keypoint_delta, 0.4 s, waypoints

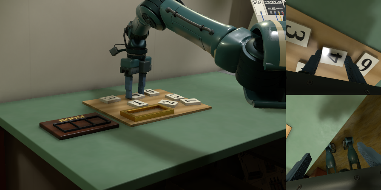R 480 105 1183, 0 100 0, 100 0 -1, 110. L -9 358 1317, 0 100 -1, 61 0 79, 55. Base. Camera 385, 1 27 96, 100 -5 0

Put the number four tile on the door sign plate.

L500489500493500491507500509
